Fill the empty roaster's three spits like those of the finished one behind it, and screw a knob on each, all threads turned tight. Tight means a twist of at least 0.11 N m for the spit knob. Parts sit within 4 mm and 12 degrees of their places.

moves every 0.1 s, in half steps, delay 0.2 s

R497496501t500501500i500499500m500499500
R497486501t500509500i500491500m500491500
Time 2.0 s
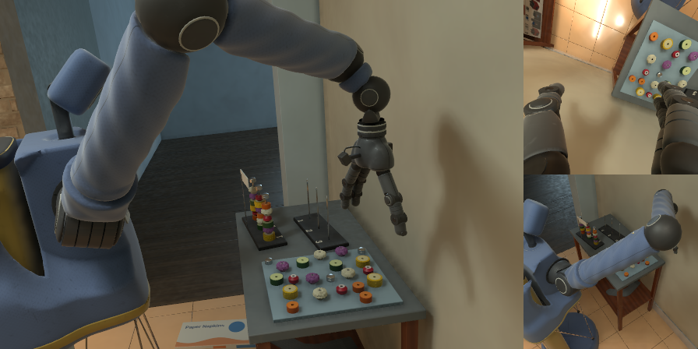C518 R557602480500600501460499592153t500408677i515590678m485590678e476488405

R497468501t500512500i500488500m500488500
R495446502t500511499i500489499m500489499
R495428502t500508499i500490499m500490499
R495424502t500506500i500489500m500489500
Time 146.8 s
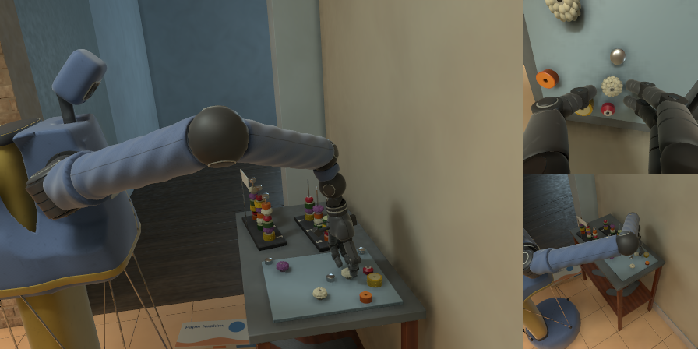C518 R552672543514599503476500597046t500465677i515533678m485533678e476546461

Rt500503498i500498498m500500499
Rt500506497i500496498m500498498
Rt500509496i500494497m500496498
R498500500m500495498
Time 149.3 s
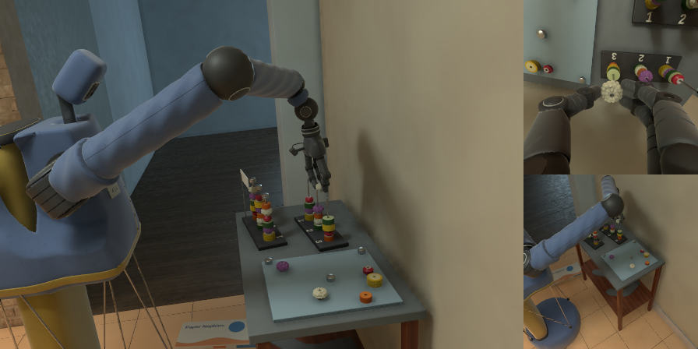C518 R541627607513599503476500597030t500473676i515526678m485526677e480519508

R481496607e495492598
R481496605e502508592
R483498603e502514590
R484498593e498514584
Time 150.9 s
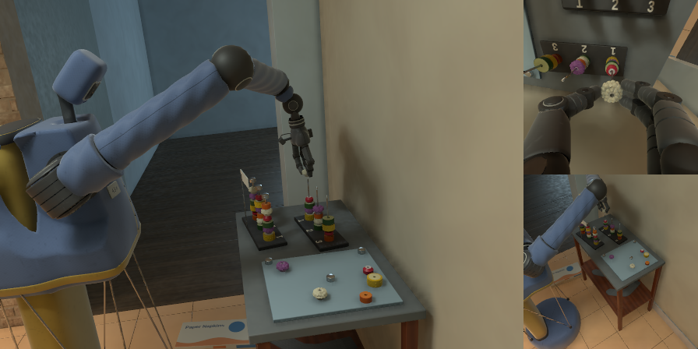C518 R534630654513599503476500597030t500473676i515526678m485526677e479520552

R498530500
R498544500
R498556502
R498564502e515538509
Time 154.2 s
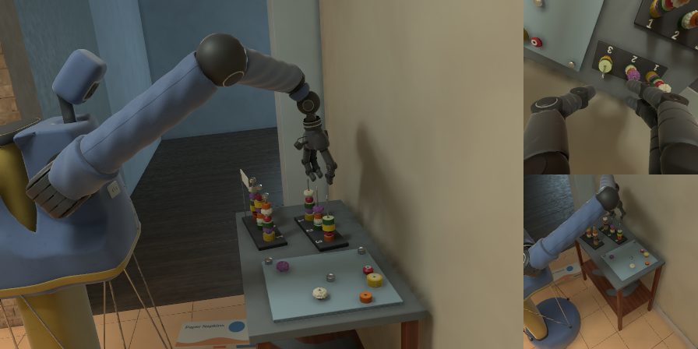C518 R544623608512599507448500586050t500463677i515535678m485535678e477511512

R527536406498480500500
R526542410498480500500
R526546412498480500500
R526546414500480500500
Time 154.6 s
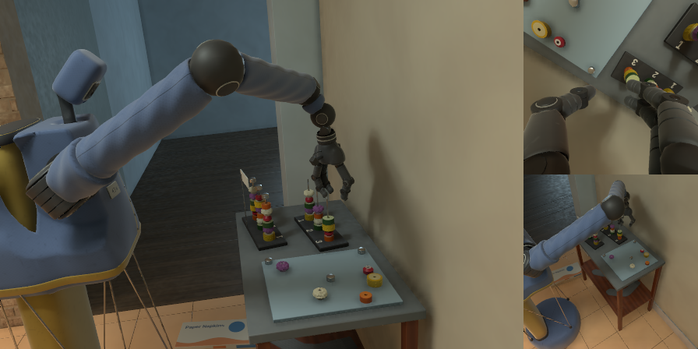C518 R552631586511599509435500576050t500463677i515535678m485535678e475515495

R526548414500480500500e506552438
R526550412500482500500e508556442
R526550412500482500500e506560442
R526550414498480500500e506564444
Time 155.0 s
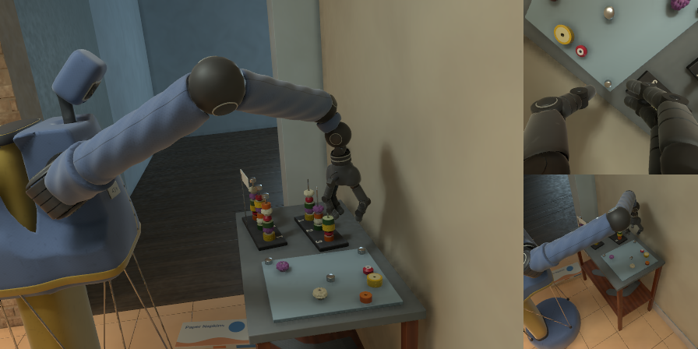C518 R558642566509599511424499565050t500463677i515535678m485535678e476523482

R526550412498480498500e503558450
R526546416500482498500e503560452
R521542423500484500500e503554462
R519536433498486500500
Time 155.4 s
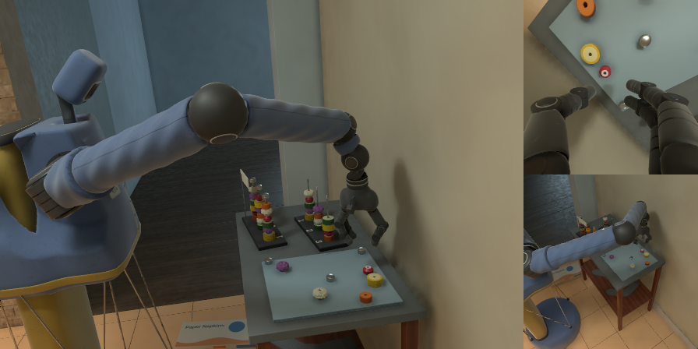C518 R565654546507599512415500553050t500463677i515535678m485535678e476535469

R513524455498490498500
R508512474500494498500
R503504488
R498500498498500500500
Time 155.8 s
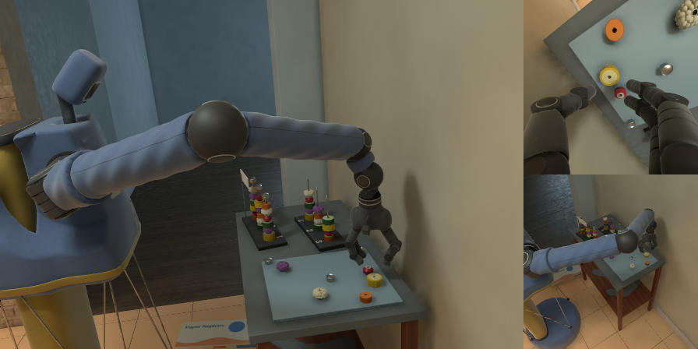C518 R569662533506599513410500544050t500463677i515535678m485535678e475542462

hold
hold
hold
R498518500
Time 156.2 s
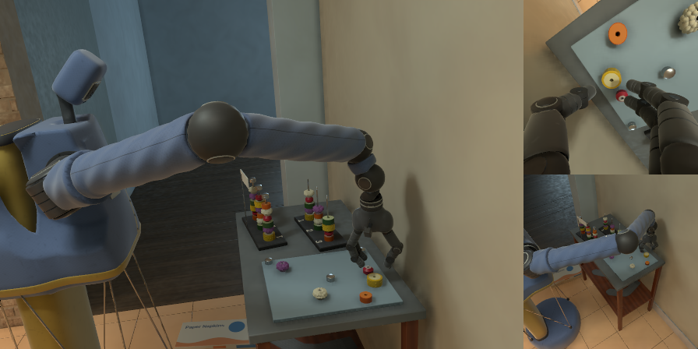C518 R569662532506599513410500544050t500463677i515535678m485535678e475543462

R498538498
R498548498
R498546500t500505500i500495500m500496500
R496538502t500512500i500488500m500488500e510540497
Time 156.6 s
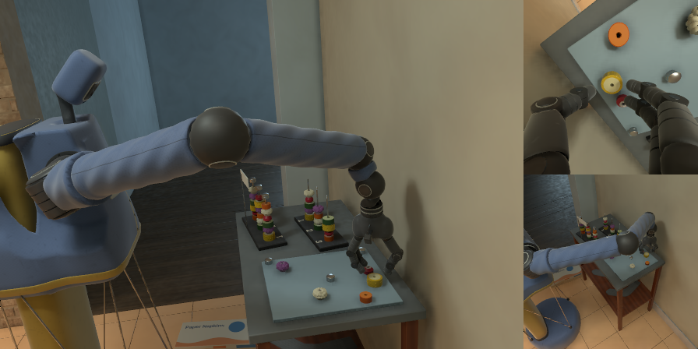C518 R569668531506599512410500544050t500463677i515535678m485535678e476546462

R498522502t500512500i500488500
R498510502t500513500i500487500m500488500
Rt500502499i500499499m500499499
Rt500505497i500497498m500497498
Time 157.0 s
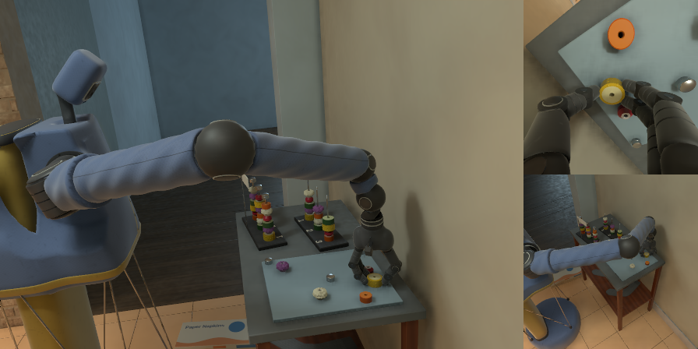C518 R569676531506599513410500544034t500471678i515527679m485528679e478552461

Rt500509496i500494497m500494497
hold
hold
R496474504
R495448508
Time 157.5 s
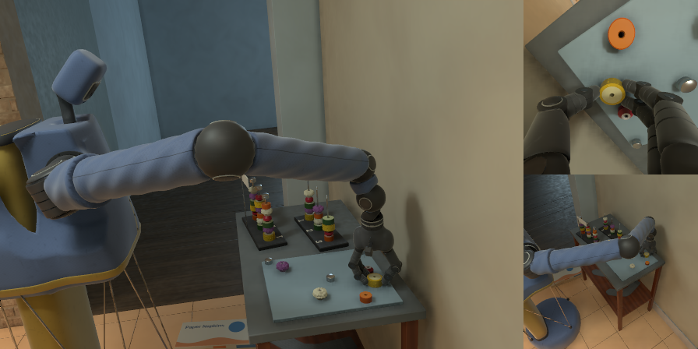C518 R569676531506599513410500544034t500472677i515527678m485528678e478552461

R493432522500504500500
R485430539500508500500
R480434561500514500500e502468524
R477440577500522500500
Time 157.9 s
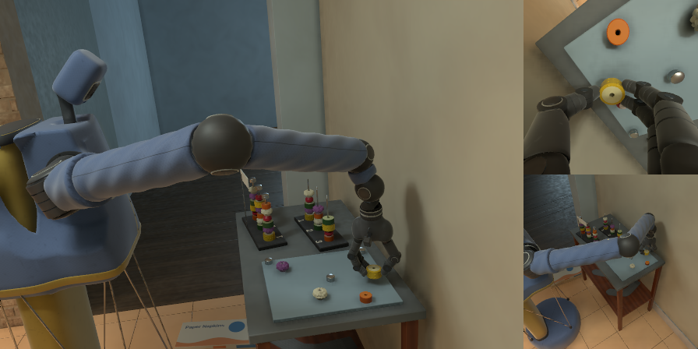C518 R569667533506599513411500545034t500472677i515527678m485528678e477548461

R474442586500524500500
R472440590500524500500
R472440590500524500500
R472442592500524500500e514474555
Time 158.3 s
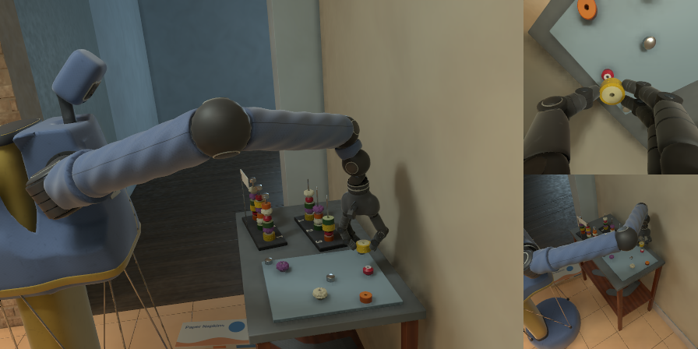C518 R564654549509599512418500558034t500472677i515527678m485528678e477541466

R472440592500524502500
R470440592500524500500
R470446592500526500500e512474563
R471448594500526500500e505452579
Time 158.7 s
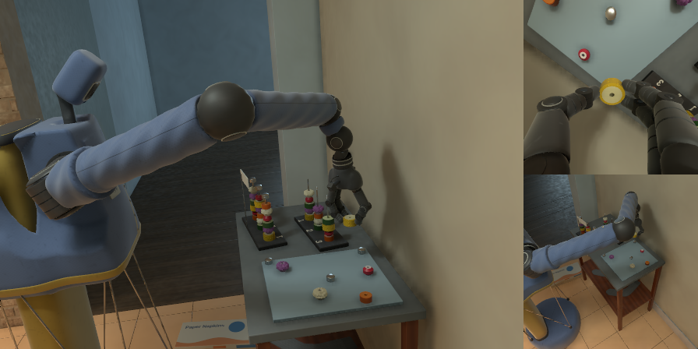C518 R558641569510599510431500572034t500472677i515527678m485528678e480534478

R471454598500526500500e504454582
R467464602500524500500e510476581
R467476604500522500500e506476585
R469484604500522500500e502470594
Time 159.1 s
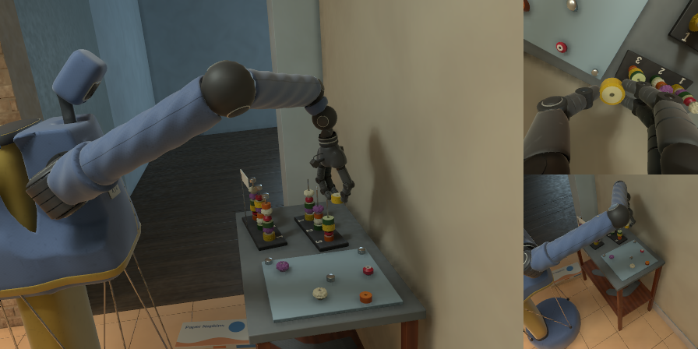C518 R552630590512599507447500585034t500472677i515527678m485528678e481525494

R469488606502524500500e504484592
R467494604502524500500
R472498592500520500500
R477498575500518498500e501496572
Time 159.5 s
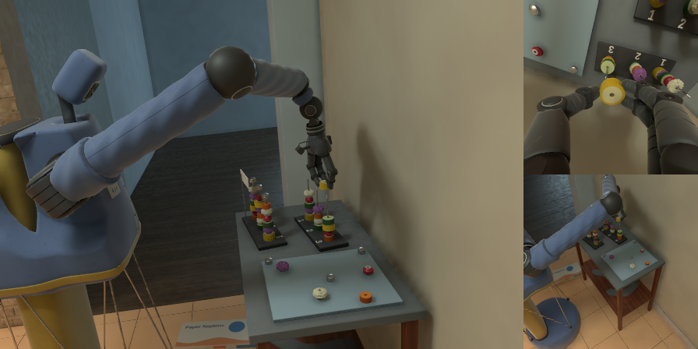C518 R545627613513599505463500593034t500472677i515527678m485528678e481519514

R485506547e495488550
R488512523502504500500e498496526
R493510510e501502512
Re504506504
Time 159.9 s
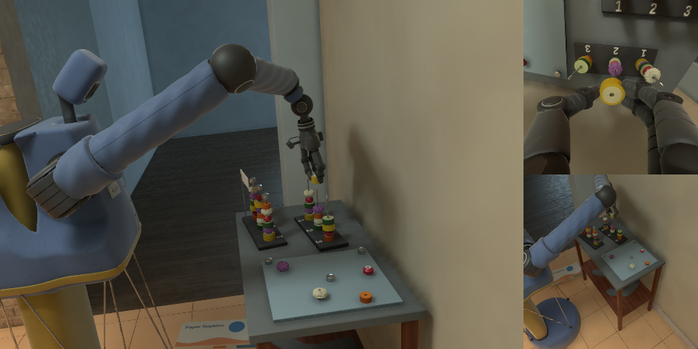C518 R540628629514599503476501597034t500472677i515527678m485528678e481518529

hold
hold
hold
R498510502
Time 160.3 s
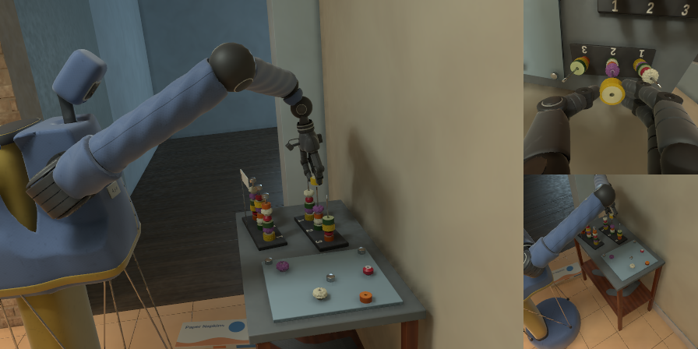C518 R540629630513599504476499597034t500472677i515527678m485528678e481517530

R498520504
R498522504
R498520502
R496530500
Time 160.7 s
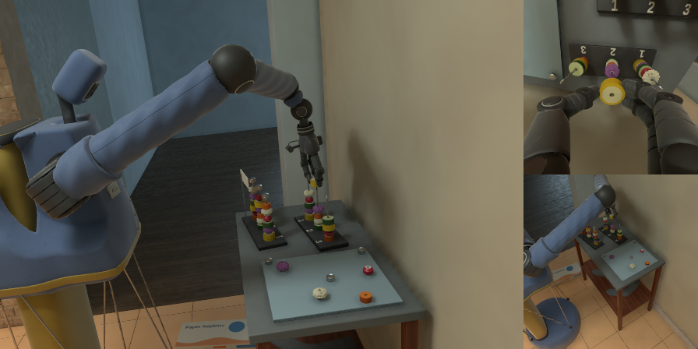C518 R539632630513599504476499597034t500472677i515527678m485528678e482519530

R498544500
R498560502
R500564502e517538511
R498552502
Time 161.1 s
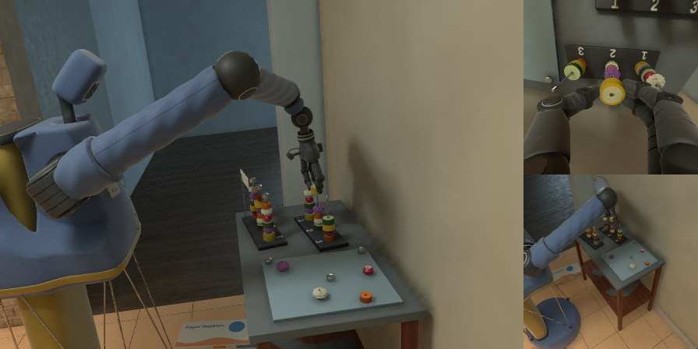C518 R539639630513599504476499597034t500472677i515527678m485528678e484524530

R496530502498500498500t500506498i500496499m500495499
R496512502t500502500i500498500m500498500
Rt500499500i500501500m500501500
Rt500498500i500502500m500502500
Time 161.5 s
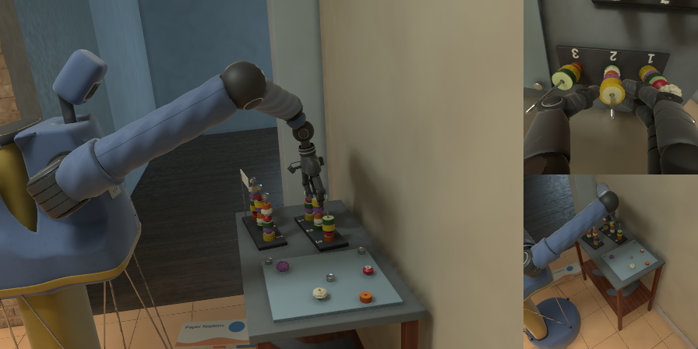C518 R539651630513599503476500597034t500472677i515527678m485528678e487529531

Rt500497500i500504500m500503500
Rt500496500i500504500m500504500
Rt500495500i500505500m500505500
Rm500503500
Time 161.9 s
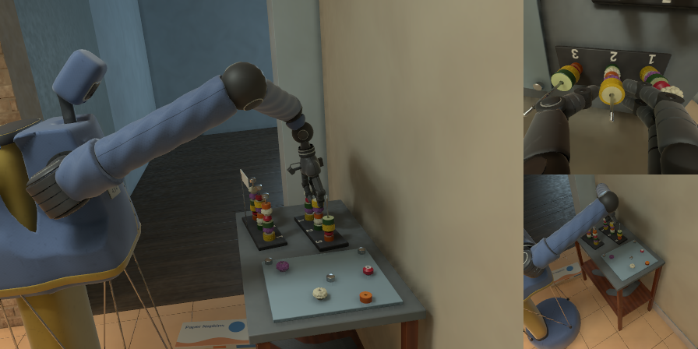C518 R539652630514599503476500597039t500469677i515530678m485530678e487530531

hold
hold
hold
hold
R494476500
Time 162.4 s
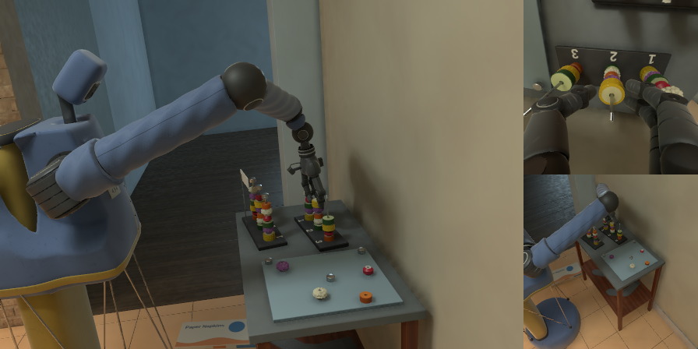C518 R539652630514599503476500597048t500464677i515534678m485535678e487530531

R490452499
R482426499
R474412494e477452484
R459422481500502500500e476452468
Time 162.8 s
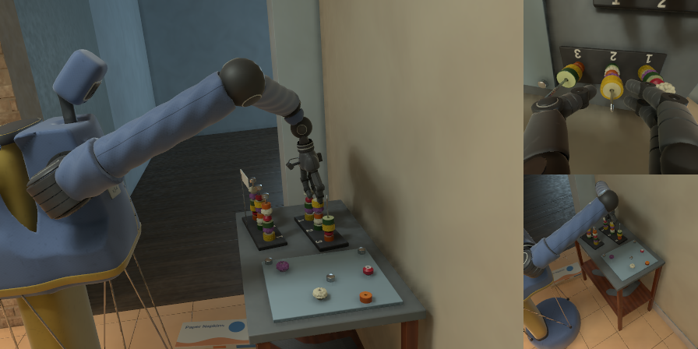C518 R538645630514599503476500597048t500464677i515534678m485535678e486527530

R442444466e481464453
R435476447500504502500e488482437
R434506435500506502500e493498427
R447530426500506502500e499514424
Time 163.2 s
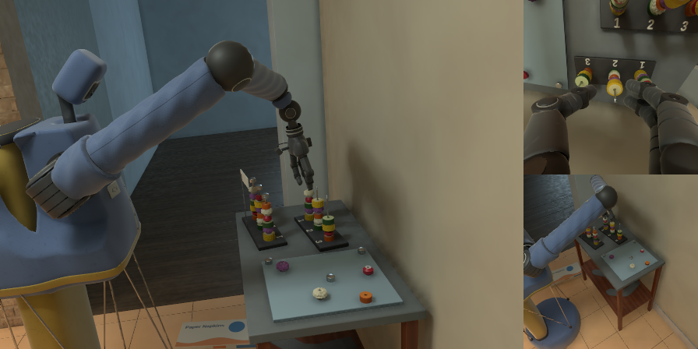C518 R528630624514599503477500597048t500464677i515535678m485535678e480516522

R459542421500506502500e501522424
R467546420498506502500
R468546418498506502500
R468546418500506500500
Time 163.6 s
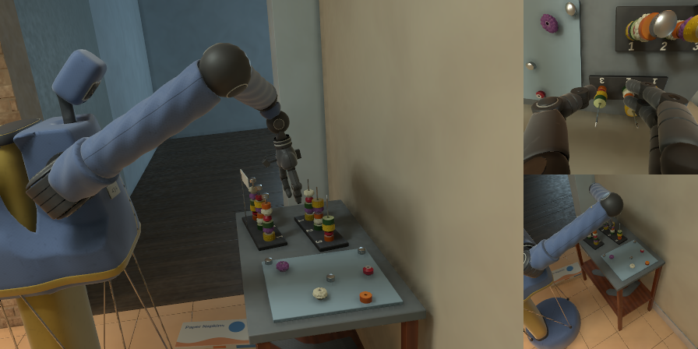C518 R518637606514599503482499598048t500464677i515535678m485535678e479517505

R468546418500506500500e493526425
R468544418498506502500
R469542420498506502500
R470546418500506500500
